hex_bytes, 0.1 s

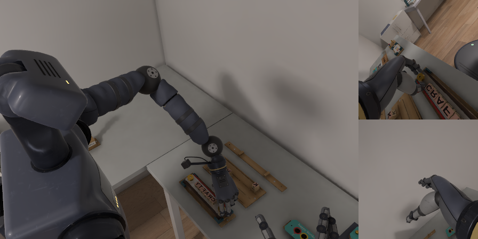R 146 573 333, 9 -3 100, 98 -20 -9, 96, tips 15 -12 123, 21 106 124, 4 106 125, -13 107 122, -28 104 102. L 31 1012 645, 1 100 -5, -27 5 96, 32, tips 15 -24 124, 24 -71 125, 7 -70 125, -10 -41 61, -21 -39 55. Camera 1878, -8 67 74, 99 12 0

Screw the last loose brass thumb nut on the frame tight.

8008008008008008000008008008008008008008008008008008008008008008008068027FE8047EC6D3AB9800800800800800800800800800800800800800800800
